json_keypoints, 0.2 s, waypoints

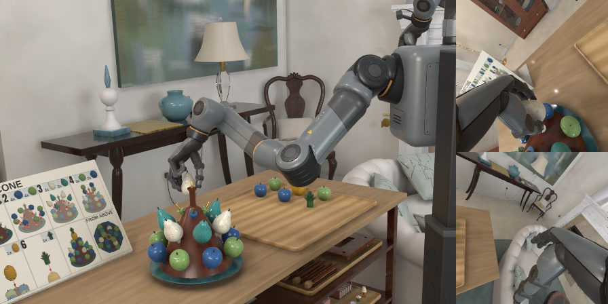R 544 -65 505, 0 0 -100, 100 0 0, 96, tips 17 -13 122, 29 106 123, 6 107 125, -18 107 121. L 199 698 199, -38 -9 -92, -40 -88 26, 40, tips 17 -16 123, 26 -73 125, 6 -72 124, -14 -43 56. Base. Camera -1316 632 645, 97 -3 -23, -4 -100 -4
{"right": {"points": [544.4, -64.7, 625.1, 486.3, -64.6, 505.2, 602.3, -64.6, 505.1], "thumb": [16.8, -12.7, 121.9], "index": [29.1, 106.0, 123.5], "middle": [5.6, 107.0, 124.6], "ring": [-18.0, 106.8, 121.1]}, "left": {"points": [244.7, 709.5, 309.7, 187.0, 672.0, 206.9, 211.2, 724.7, 191.6], "thumb": [16.6, -15.7, 123.4], "index": [25.9, -72.5, 124.8], "middle": [5.6, -71.7, 124.4], "ring": [-13.6, -43.2, 56.0]}, "base": [0.0, 0.0, 0.000]}

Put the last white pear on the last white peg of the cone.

{"right": {"points": [544.3, -64.8, 625.2, 486.2, -64.7, 505.3, 602.2, -64.7, 505.2]}, "left": {"points": [214.1, 726.6, 296.7, 155.5, 691.4, 195.5, 169.8, 732.6, 183.1], "thumb": [17.8, -31.2, 121.2], "index": [25.8, -65.3, 123.6], "middle": [5.6, -63.5, 122.1], "ring": [-13.4, -43.3, 56.0]}, "base": [-0.3, 0.0, 0.000]}
